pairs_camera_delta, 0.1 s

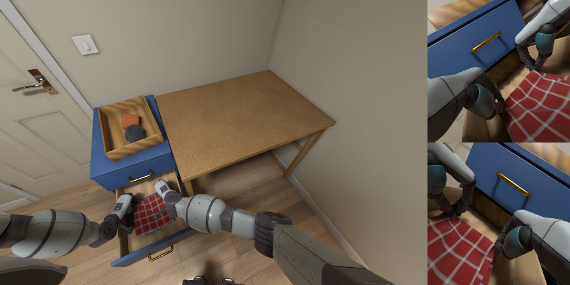R -306 291 969, -19 37 91, -55 -80 21, 0, tips 18 52 153, 26 67 155, 6 60 154. L -458 348 923, -2 33 94, 5 94 -33, 0, tips 22 -53 151, 31 -69 154, 6 -65 152. Base. Head 3 52. Camera 1492, 0 -62 -78

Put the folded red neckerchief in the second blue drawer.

R: position x=+0 y=+0 z=+1 rotation rx=+0.5 ry=-0.4 rz=+0.3 thumb thumb_x=+6 thumb_y=+27 thumb_z=-11 index index_x=+3 index_y=-21 index_z=-9 middle middle_x=+1 middle_y=-8 middle_z=-4 | L: position x=-1 y=+1 z=+1 rotation rx=+0.4 ry=-0.1 rz=-0.1 thumb thumb_x=+2 thumb_y=-19 thumb_z=-8 index index_x=-1 index_y=+16 index_z=-7 middle middle_x=+0 middle_y=+4 middle_z=-2 | base forward=+0 left=+0 turn_left=+0.0
